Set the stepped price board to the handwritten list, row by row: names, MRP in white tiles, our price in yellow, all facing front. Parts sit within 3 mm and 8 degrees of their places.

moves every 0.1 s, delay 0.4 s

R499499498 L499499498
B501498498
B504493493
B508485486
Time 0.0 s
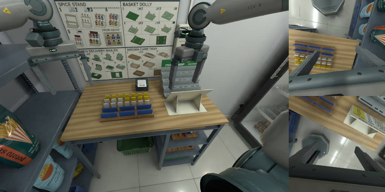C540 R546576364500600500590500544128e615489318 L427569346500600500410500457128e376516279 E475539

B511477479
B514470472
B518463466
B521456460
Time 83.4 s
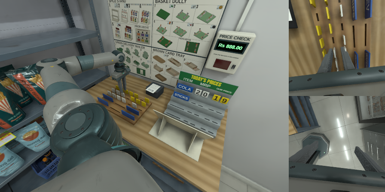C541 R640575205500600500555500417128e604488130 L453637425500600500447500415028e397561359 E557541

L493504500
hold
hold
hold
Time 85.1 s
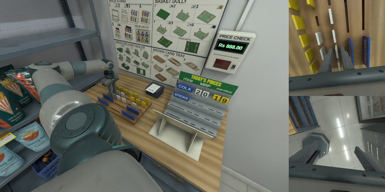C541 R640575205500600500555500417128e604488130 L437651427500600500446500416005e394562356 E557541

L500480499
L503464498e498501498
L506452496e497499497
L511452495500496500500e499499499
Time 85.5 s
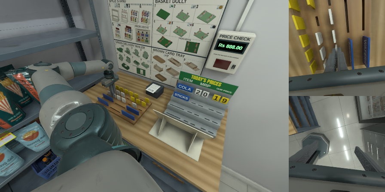C541 R640575205500600500555500417128e604488130 L437650427500600500447500416005e394562356 E557541

L516459493500492500500e503497504
L521469492499486500500e506497507
L525476491499481500500e508497509
L529480490499477500500e508498508
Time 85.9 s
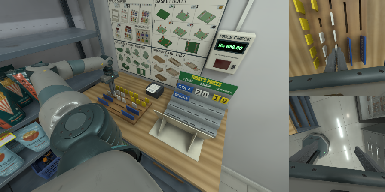C541 R640575205500600500555500417128e604488130 L438639427500600501447501415005e393562355 E557541

L533483489500476500500e510499510
L537485488500476500500
L539489487500476500500
L541490487500475500500
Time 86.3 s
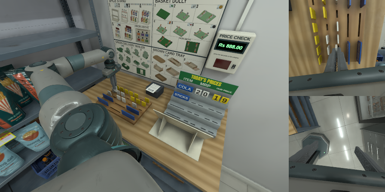C541 R640575205500600500555500417128e604488130 L445629425500600500461500408005e395561357 E557541

L540491487500475500500
L540492487500475500500
L539493487500475500500
L539493487500475499500
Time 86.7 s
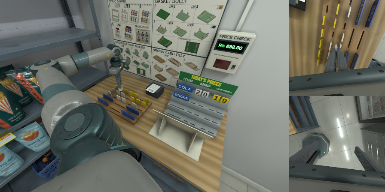C541 R640575205500600500555500417128e604488130 L457625422500600500487500401005e399560361 E557541

L539493487500475499500
L540492487500475499500
L540492487500475500500
L540492487500475500500
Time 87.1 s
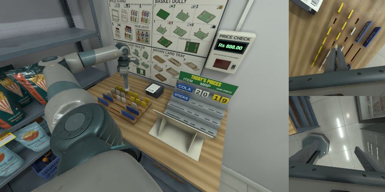C541 R640575205500600500555500417128e604488130 L470623418499600500516500401005e404559366 E557541

L539493487500475500500
L539493487500476500500
L539493487500476499500
L540493487500476499500
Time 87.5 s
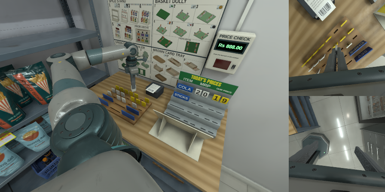C541 R640575205500600500555500417128e604488130 L483621415500600500543500410005e411557372 E557541

L539493487500475499500
L539492487500475500500
L539492487500475500500
L540492487500475500500e534491514
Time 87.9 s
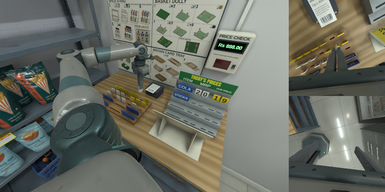C541 R640575205500600500555500417128e603488130 L496619411500600500566500425005e419555377 E557541

L540493487500475500500e535489513
L539493487501475500500
L539493487501475500500
L539492487501475500500
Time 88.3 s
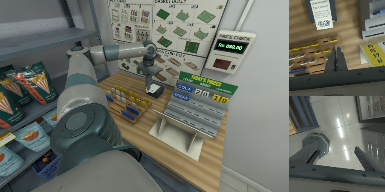C541 R640575205500600500555500417128e603488130 L509617407500600500584500446005e429553381 E557541

L539492488500475500500
L539493488500475500500
L539493487500475499500
L539493487500475499500
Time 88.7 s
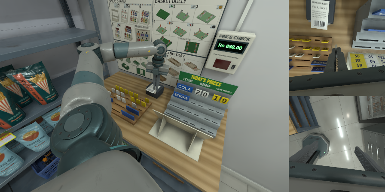C541 R639576205500600500555500417128e603488130 L522615404500600500596500472005e440550385 E557541

L539492487500475499500
L539492487500476500500
L539493487500476500500
L539493487500475500500
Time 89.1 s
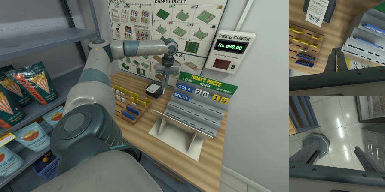C541 R639576205500600500555500417128e603488130 L535613400500600500600500500005e452547388 E557541

L539493487500475499500e542491501
L540493487501475499500e542488499
L542493487501476499500e544490498
L542494487501476500500
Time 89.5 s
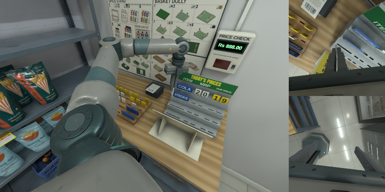C541 R639576205500600500555500417128e603488130 L548611396500600500596500527005e464545390 E557541

L542496487500476500500
L538499487500476500500
L534502489500476499500
L529506490500476499500
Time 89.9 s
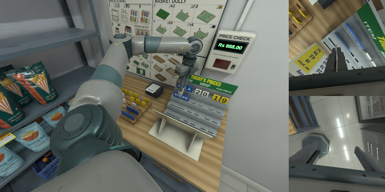C541 R639575205500600500555500417128e603488130 L561609393500600500585500553005e478542390 E557541

L524511492500478499500
L519521493500485499500
L515530495
L509531497500497500500
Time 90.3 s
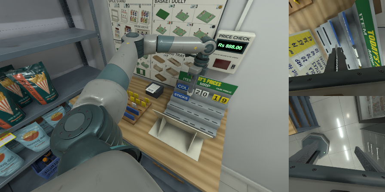C541 R639576205500600500555500417128e602488130 L573609389500600500567500574005e489541388 E557541

L504526498
L500516499
hold
hold
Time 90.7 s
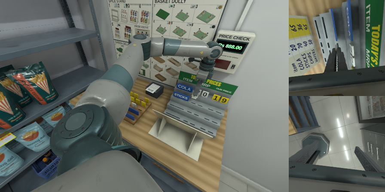C541 R639576205500600500555500417128e603488130 L580616387500600500554500584005e495545388 E557541

hold
hold
hold
hold
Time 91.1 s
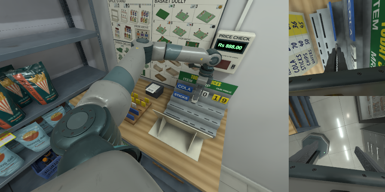C541 R639575205500600500555500417128e603488130 L581622387500600500554500584005e496547387 E557541

L499499500
L498499500
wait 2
L499502500
L500505500
L500509500
L499511500
